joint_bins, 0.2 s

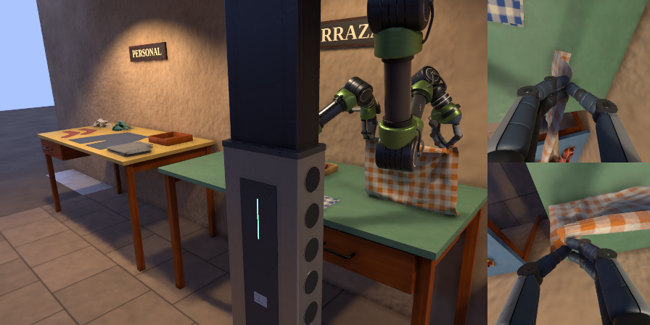R joints -8 8 119 -45 -113 -90, 529 -235 1065, 32 0 -95, 13 99 5, 0, tips 0 -6 145, 12 5 147, -12 5 147. L joints -32 3 119 -31 -72 -149, 534 31 1064, 32 0 -95, 94 6 32, 0, tips 0 4 146, 12 -7 147, -12 -7 147. Torso joints 730. Base. Camera -810 -576 1355, 69 67 -26, 69 -72 -4

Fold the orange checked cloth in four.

127 112 131 131 133 136 0 128 128 128 128 128 128 128 128 128 122 114 129 123 135 139 0 128 128 128 128 128 128 128 128 128 128 128 128 128
